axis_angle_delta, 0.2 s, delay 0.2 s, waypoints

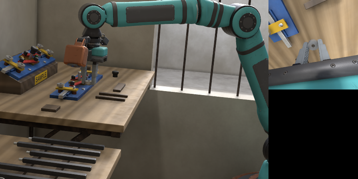R 779 412 85, 0 0 -100, -100 2 0, 25. Camera 250 1839 447, 24 -94 -24, -96 -26 7

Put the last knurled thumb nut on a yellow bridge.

position: 6.7 -5.8 -0.1; rotation: -0.01 0.00 1.00 40.2; gripper: 0.1
